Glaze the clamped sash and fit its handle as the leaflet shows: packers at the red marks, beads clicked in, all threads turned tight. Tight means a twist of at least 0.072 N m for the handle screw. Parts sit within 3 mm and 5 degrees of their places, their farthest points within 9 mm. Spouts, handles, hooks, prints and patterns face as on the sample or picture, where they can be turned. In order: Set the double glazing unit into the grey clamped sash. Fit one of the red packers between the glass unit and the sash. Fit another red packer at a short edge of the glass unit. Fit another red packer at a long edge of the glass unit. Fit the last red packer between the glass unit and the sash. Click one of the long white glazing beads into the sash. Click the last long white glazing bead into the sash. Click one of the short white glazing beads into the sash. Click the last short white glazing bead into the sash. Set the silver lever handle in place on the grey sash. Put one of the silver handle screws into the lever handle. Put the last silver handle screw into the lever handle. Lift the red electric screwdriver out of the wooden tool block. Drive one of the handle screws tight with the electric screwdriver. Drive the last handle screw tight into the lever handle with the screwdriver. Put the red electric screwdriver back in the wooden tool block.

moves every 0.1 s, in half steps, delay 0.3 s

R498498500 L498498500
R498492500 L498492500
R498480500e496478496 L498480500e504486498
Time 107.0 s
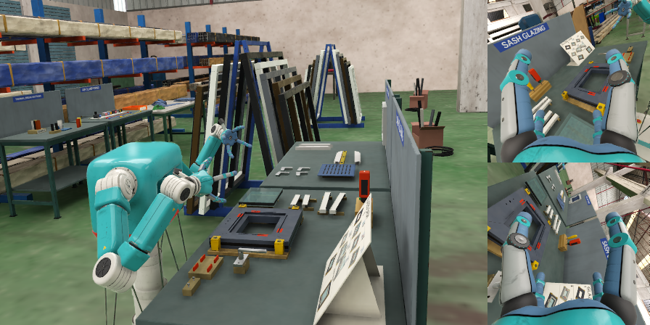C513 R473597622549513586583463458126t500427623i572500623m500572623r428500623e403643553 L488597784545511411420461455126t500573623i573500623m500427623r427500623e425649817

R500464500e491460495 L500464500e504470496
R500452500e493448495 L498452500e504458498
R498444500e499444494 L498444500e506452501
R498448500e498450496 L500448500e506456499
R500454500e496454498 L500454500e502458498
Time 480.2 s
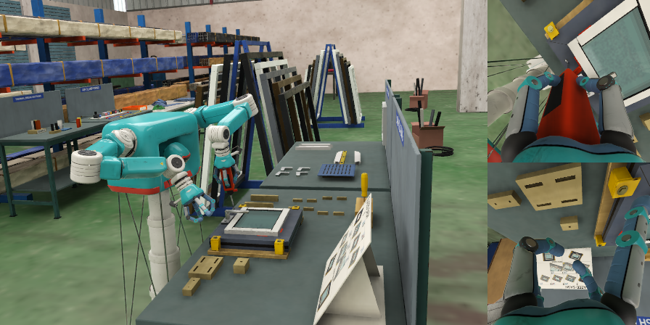C513 R462633631552582477582459539021t500482611i596500609m500517611r410500614e373577608 L479626718510598519599492490035t500523622i524500622m500475622r476500622e500554772

Li458499468r542499467
Li458499468r542499467
Li458499468r542499467
Li458499468r542499467
L495500504i458499468r542499467
L492504509i458499468r542499467
L492506509i458499468r542499467
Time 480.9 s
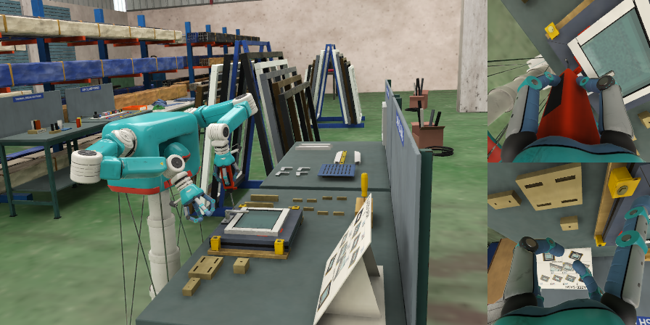C513 R462633631552582477582459539021t500482611i596500609m500517611r410500614e373577608 L479624717510598519599492490035t500523622i524500622m500475622r476500622e499553772

L497504505i458499468r542499467
L499502504i458499468r542499467
L502498506i458499468r542499467
L502496508i458499468r542499467
L501496510i458499468r542499467
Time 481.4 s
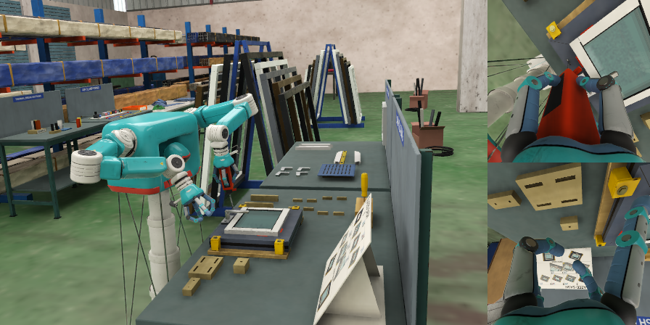C513 R462633631552582477582459539021t500482611i596500609m500517611r410500614e373577608 L478626719510598519599492491035t500523622i524500622m500475622r476500622e500554772

L502496512i458499468r542499467
L503494511i458499468r542499467
L507494515i458499468r542499467
L505496517i458499468r542499467
L505496517i458499468m500543466r542499467
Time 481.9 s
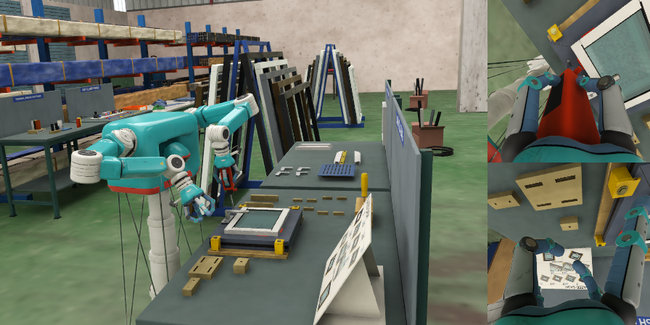C513 R462633631552582477582459539021t500482611i596500609m500517611r410500614e373577608 L479626721510598519599492490035t500523622i524500622m500475622r476500622e501554774

L505496517i458499468r542499467
L505496517i458499468r542499467
L505496517i458499468r542499467
L505494517i458499468r542499467
L506494519i458499468r542499467
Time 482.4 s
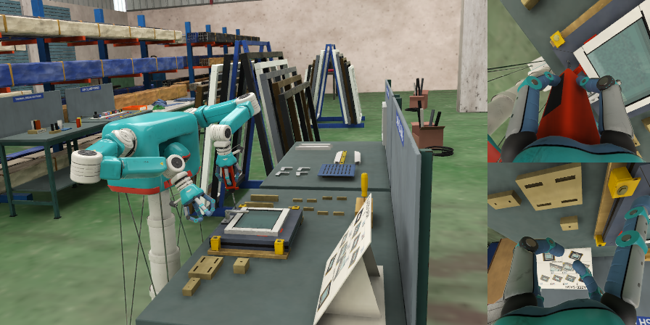C513 R462633631552582477582459539021t500482611i596500609m500517611r410500614e373577608 L481626725510598519599492490035t500523622i524500622m500475622r476500622e503553778

L506496519i458499468r542499467
L505496517i458499468r542499467
L505496515i458499468r542499467
L504496513i458499468r542499467
L503496510i458499468r542499467
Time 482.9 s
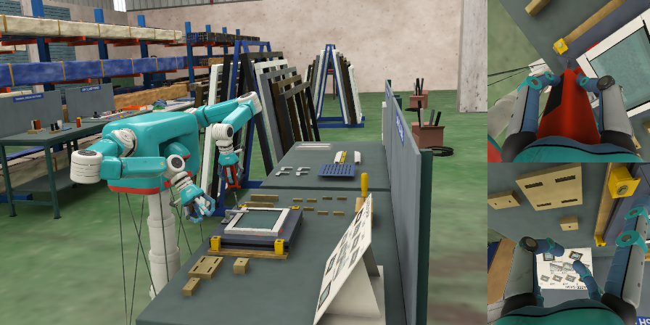C513 R462633631552582477582459539021t500482611i596500609m500517611r410500614e373577608 L483626730510598519599492490035t500523622i524500622m500475622r476500622e505552783

L502494508i458499468r542499467
L499492504i458499468r542499467
L496490501i458499468r542499467
L494486495i458499468r542499467
L494482494i458499468r542499467
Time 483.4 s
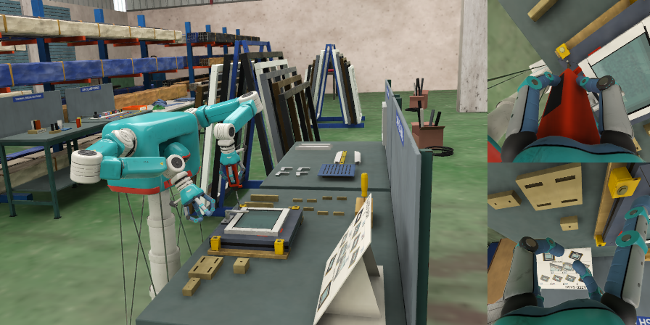C513 R462633631552582477582459539021t500482611i596500609m500517611r410500614e373577608 L484626733510598519599492491035t500523622i524500622m500475622r476500622e506552786

L496484495i458499468r542499467
L497488497i458499468r542499467
L498492499i458499468r542499467
Li458499468r542499467
L498494501i458499468r542499467
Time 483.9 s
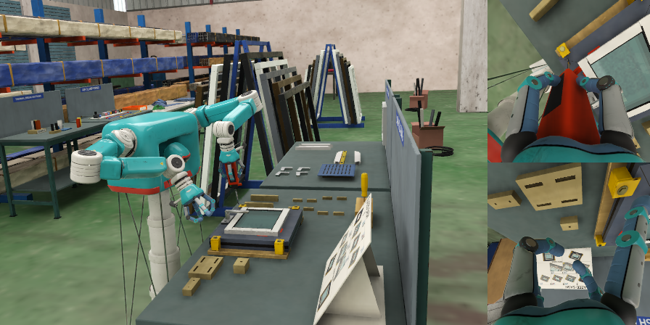C513 R462633631552582477582459539021t500482611i596500609m500517611r410500614e373577608 L484624732510598519599492490035t500523622i524500622m500475622r476500622e505551785

Li458499468r542499467
R499498504500498500500t500504500m500497500r494500495 Li458499468r542499467
R504498513497492503500t500501499i500500499m500498499 L498488501i458499468r542499467
R511500528494484508500t500502499i498500502m500497499r497500497 L498480501i458499468r542499467
R518502553488470516500t500499500i501500499m500500501r496500497 L501466504i458499468r542499467
R522504579482456522500t500502500i500500499m500498499r499500499 L503456510i458499468r542499467
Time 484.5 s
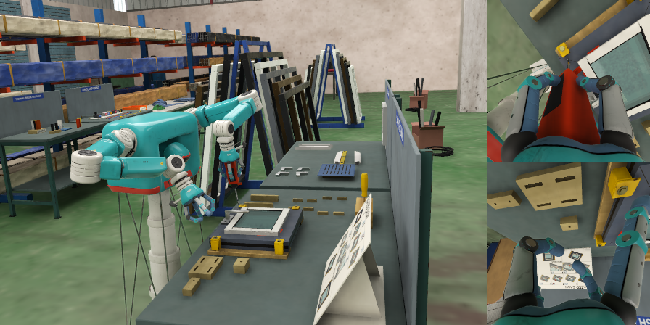C513 R462633631552582477582459539021t500482611i596500609m500517611r410500614e373577608 L483623731510598519599492490035t500523622i524500622m500475622r476500622e505551785

R523506604477444528500t500502501i503500497m500498501r496500497 L512454526498500501500i458499468r542499467
R523508616476436530500t500501500i502500498m500498499r497500498 L522458546497500503500i458499468r542499467
R525508624476430532500t500501499i501500499m500497499r500500499 L536470571493500504500i458499468r542499467
R525508624478428532500t500501500i503500497m500499500r499500499 L547482592493500504500i458499468r542499467
R525506624482428529500t500502499i501500499m500498499r501500500 L555488605493500504500i458499468r542499467
